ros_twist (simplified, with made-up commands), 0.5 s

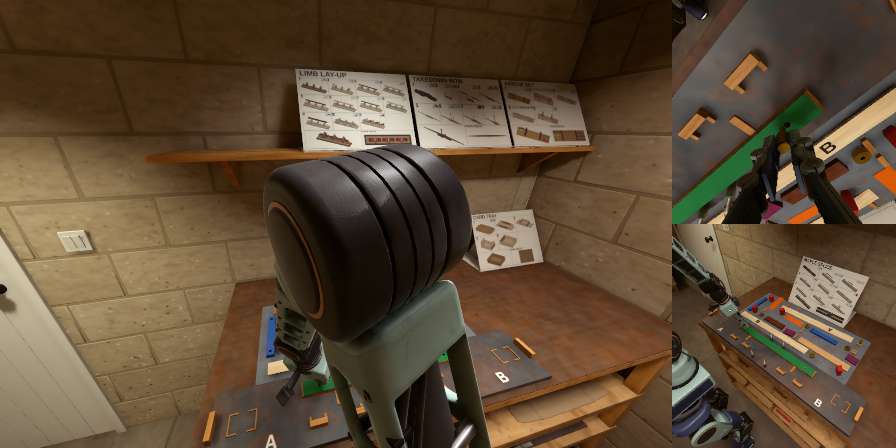R 403 64 82, 31 -17 -94, 49 87 0, 14. Base. Camera 10 113 691, 90 -21 -39, -23 -97 0

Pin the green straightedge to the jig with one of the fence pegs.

twist: {linear: {x: 0.011, y: 0.007, z: -0.026}, angular: {x: -0.02, y: -0.01, z: 0.00}}
gripper: {position: 0.006}
cmd_vel: {linear: {x: 0.000, y: 0.000}, angular: {z: 0.000}}
